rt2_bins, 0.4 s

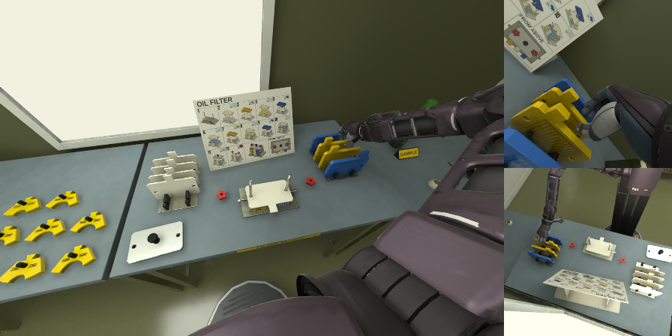R 478 -552 156, 13 -27 -95, 98 -13 17, 16, tips 13 25 104, 18 54 105, 4 54 105, -11 54 102, -23 56 91. Base. Head -20 50. Camera 123 -30 601, 60 -22 -77, -34 -94 0

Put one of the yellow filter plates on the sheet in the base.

0 126 126 127 129 130 128 203 128 128 128 128 128 128 128 128 128 128 128 128 128 128 128 128 128 128 128 128
